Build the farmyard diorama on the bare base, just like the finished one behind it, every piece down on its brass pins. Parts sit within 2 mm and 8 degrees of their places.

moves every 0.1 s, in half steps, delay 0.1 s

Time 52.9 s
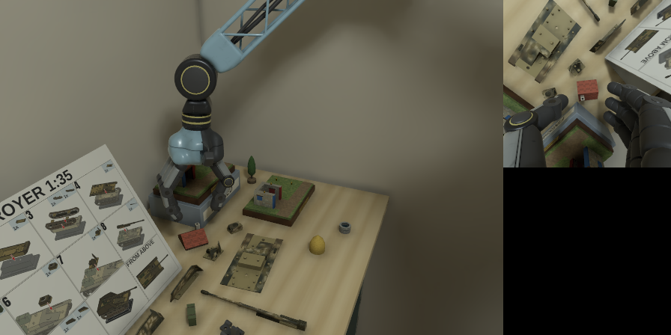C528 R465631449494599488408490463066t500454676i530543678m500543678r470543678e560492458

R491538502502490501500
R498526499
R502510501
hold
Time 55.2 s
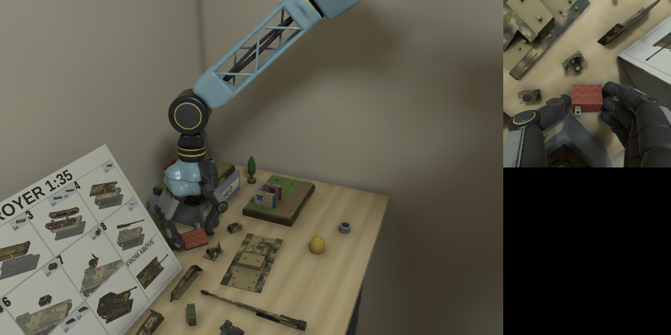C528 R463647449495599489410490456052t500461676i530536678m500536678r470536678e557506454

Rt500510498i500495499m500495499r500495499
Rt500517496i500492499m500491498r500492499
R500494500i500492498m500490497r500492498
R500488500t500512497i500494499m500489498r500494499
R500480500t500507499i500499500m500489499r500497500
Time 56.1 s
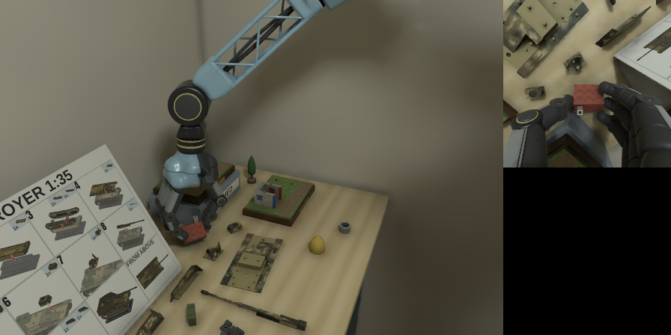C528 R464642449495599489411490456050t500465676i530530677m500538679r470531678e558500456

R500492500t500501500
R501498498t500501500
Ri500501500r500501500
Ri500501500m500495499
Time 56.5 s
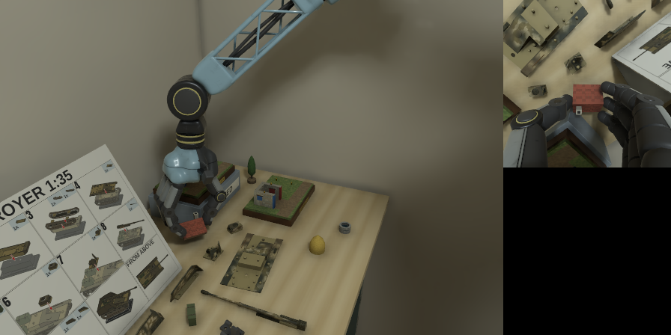C528 R463640449495599489411490456051t500463676i530532678m500537679r470532678e558499456

Rt500501499
R502498501i500501500
R502486501r500501500
R502470501500502500500t500502500
R507450504500510500500t500503500m500495499e511458513
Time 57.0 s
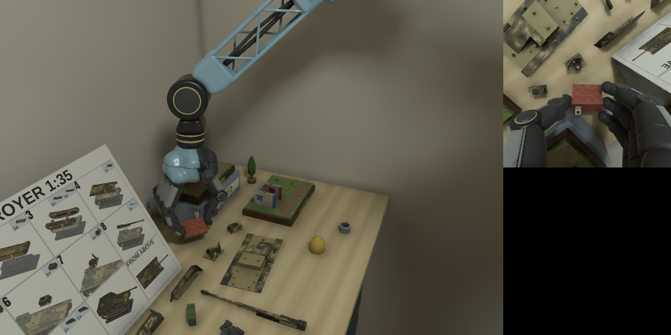C528 R463638449495599489410490457051t500462676i530533678m500536678r470533678e558496457

R512436510500520500500t500505499i500499499r500499500e521444521
R519444514500528500500i500499500e524442519
R523460515500534500500
R526474518498538499500t500503499
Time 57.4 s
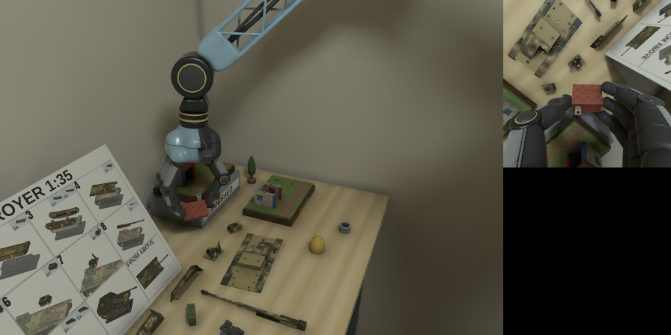C528 R466627451493599490405490472050t500463676i530532678m500536678r470533678e563484460

R524480517498538499500t500503500
R526484518500538500500t500502500i500501500m500496499r500501500
R524486517500538500500
R524488517500538500500
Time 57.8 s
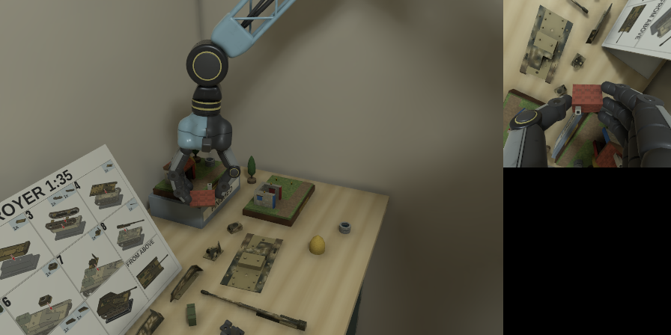C528 R472623455490599492401490501051t500462676i530533678m500536678r470533678e565475461

R524490517498538499500
R527492516500536500500
R527494516500536500500e503472497
R523492515500538500500t500504500i500499500e504470495
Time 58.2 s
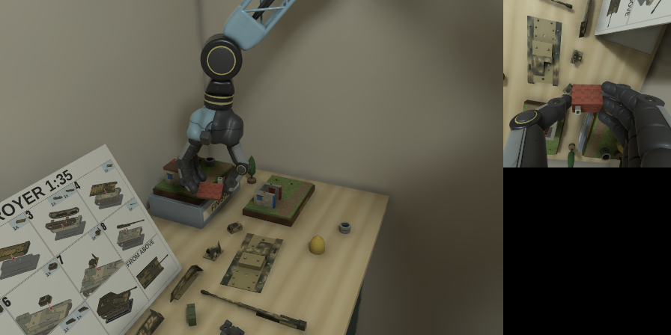C528 R477621458488599495405490528051t500462676i530533678m500536678r470533678e566468461

R524494517501538498500
R524494517500538500500r500499500
R525496515500538500500t500503499
R524496517500538500500t500502499r500500501
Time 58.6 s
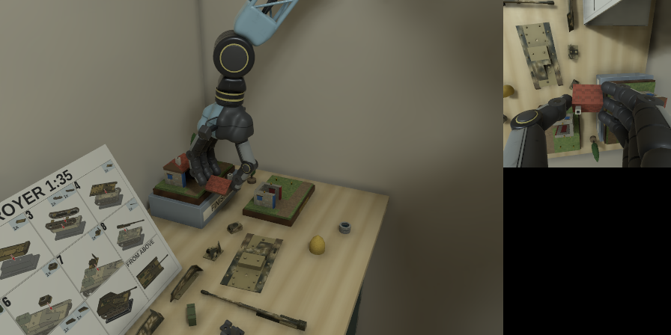C528 R482620462487599499417490555051t500463677i530533678m500537678r470533678e566461459

R524496517500538500500i500501500m500496500
R525496515500538500500r500501500
R525496515500538500500
R525498515501536498500
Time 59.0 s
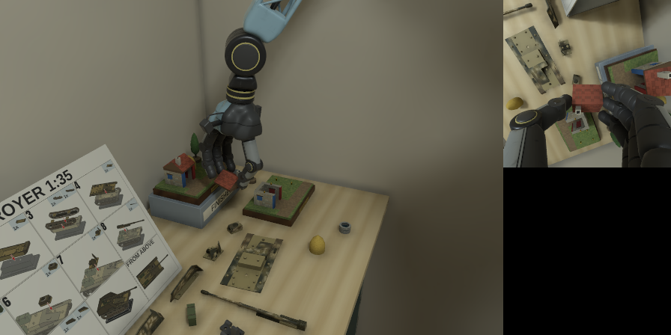C528 R487619466487599502436490576051t500462676i530533678m500537679r470533678e563456455

R524498517501536498500e490482485
R524498517500538500500t500502500e490484485
R524500517502538501500e489484482
R523500515502538501500e487486482
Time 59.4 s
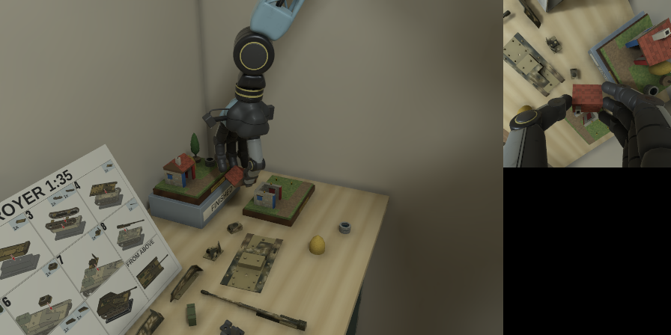C528 R493619470488599506460490591051t500462676i530533678m500536679r470534678e561452452

R523500515500538500500e487486482
R524500517500538500500e485488481
R526500518501538498500e485490481
R524500517500538500500e485492481
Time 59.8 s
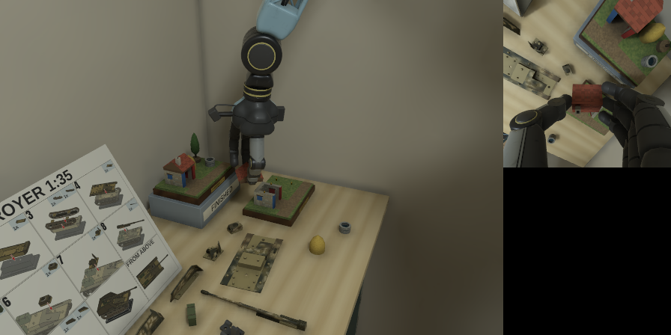C528 R498619474491599509488490599051t500462676i530533678m500536679r470534678e558449448

R522502517500538500500e488494484
R524504517501538498500
R524506517501536498500
R523508515502536501500
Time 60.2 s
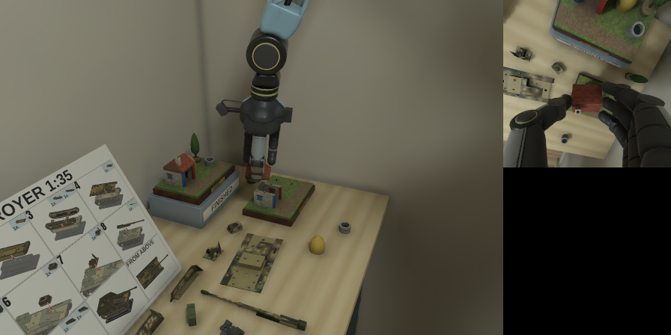C528 R503620477494599511517490598051t500462676i530533678m500536679r470534678e556449445

R523512515502536501500
R518518511500528500500
R512524510500518500500
R507526506500510500500
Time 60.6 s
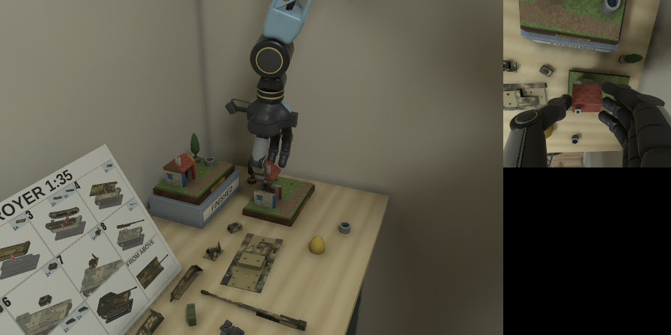C528 R507623480497599513539489591051t500462676i530533678m500536679r470534678e553451444

R502522501
R500514500
R500508500
hold
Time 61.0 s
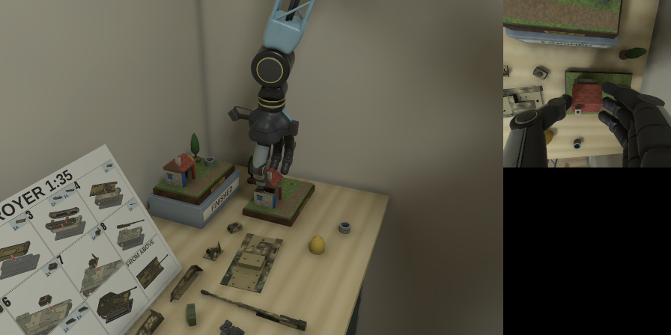C528 R507627481497599513542489590051t500462676i530533678m500536679r470534678e552455444

R501502498
hold
R502502501
hold
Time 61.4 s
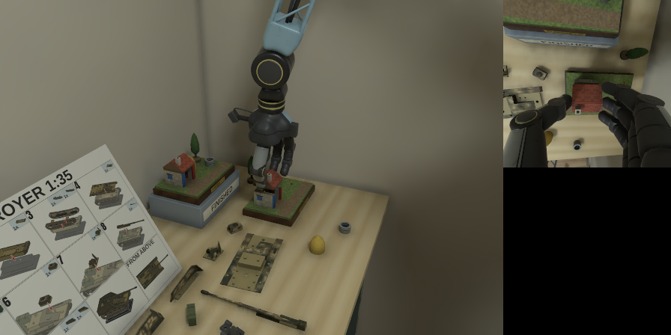C528 R507628481497599513542489590051t500462676i530533678m500536679r470534678e552455444

hold
R500498500
hold
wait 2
R500504500
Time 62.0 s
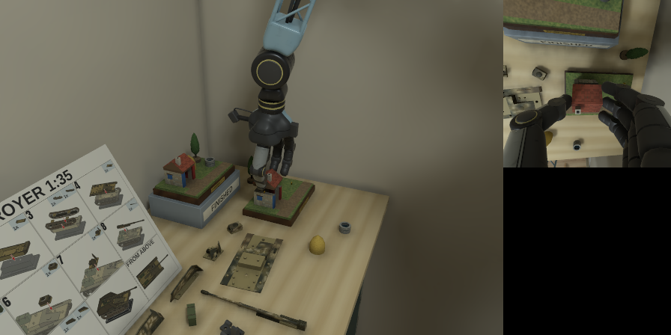C528 R507628481497599513542489590051t500462676i530533678m500536679r470534678e552455444

R502508501498500499500
R502508501
R501504502
R500502500
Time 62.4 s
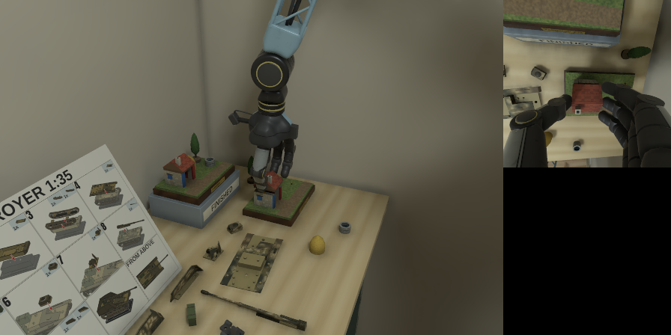C528 R508630481497599512542490590051t500462676i530533678m500536679r470534678e552457445

hold
hold
hold
hold
R499502502499502502500
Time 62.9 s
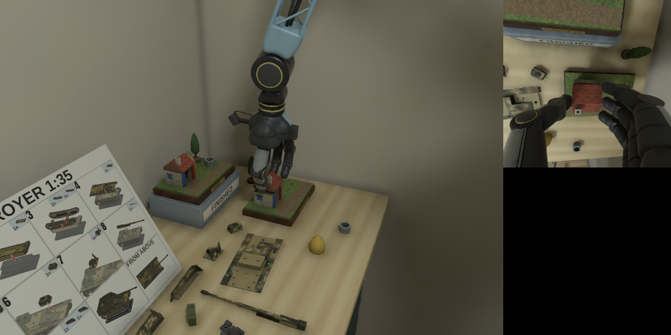C528 R508630481497599512542490590051t500462676i530533678m500536679r470534678e552457445

R499506502
R502506501
R500506500
R500508500
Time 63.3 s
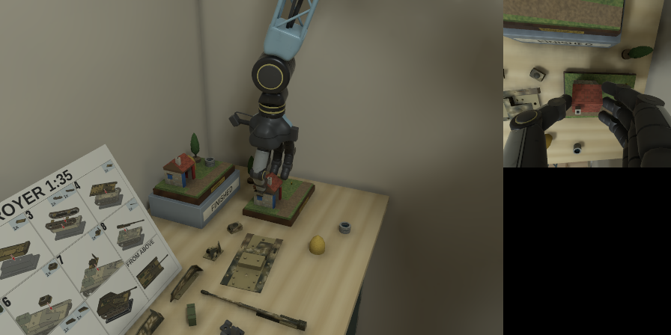C528 R508631481497599512542491590051t500462676i530533678m500536679r470534678e552458445

R500510500
R500508500
R501504498
hold
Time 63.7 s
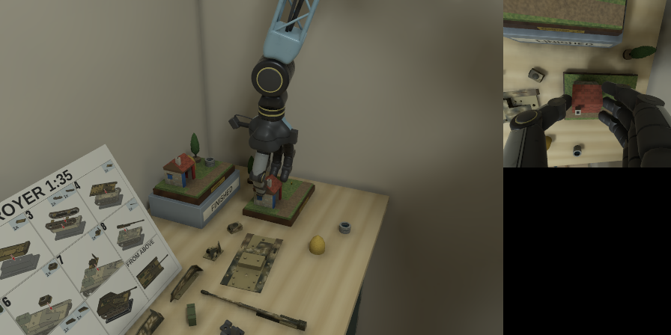C528 R507632481497599512542491590051t500462676i530533678m500536679r470534678e552459445

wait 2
Rt500501500m500498500
Rt500501500m500499500
Rt500499500i500501500m500501500r500501500
R502502501
Rt500498500i500502500m500501500r500502500
Rt500498500i500502500m500501500r500502500
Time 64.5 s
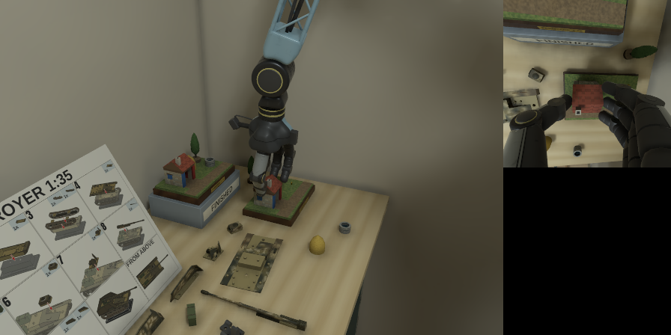C528 R508633481497599512542491590053t500461676i530534678m500538679r470534678e552460445

Rt500494500i500506500m500505500r500506500
Ri500507500r500507500
Rm500503499
hold
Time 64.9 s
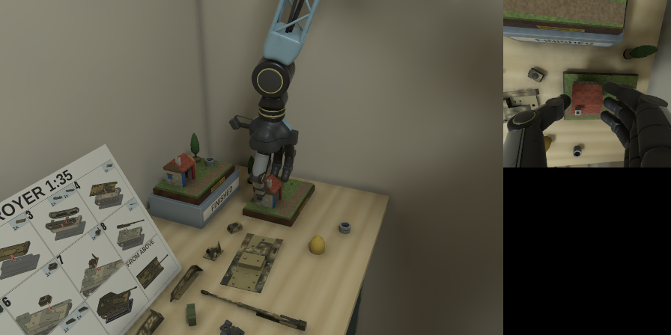C528 R508633481497599512542491590062t500457676i530540678m500542679r470540678e552460445

hold
hold
R500494500
R500482500
R505464497499502502500
